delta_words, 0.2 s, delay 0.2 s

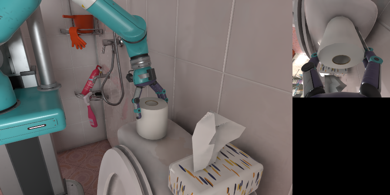R 13 259 522, 22 95 -23, 75 -1 67, 88, tips 0 -52 123, 10 50 124, -10 49 125. Camera 1130, -1 39 92, 100 1 0

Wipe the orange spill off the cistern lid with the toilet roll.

R left 37 down 2 away 23 tipleft 1 close 15t500512502i500486501m500488500
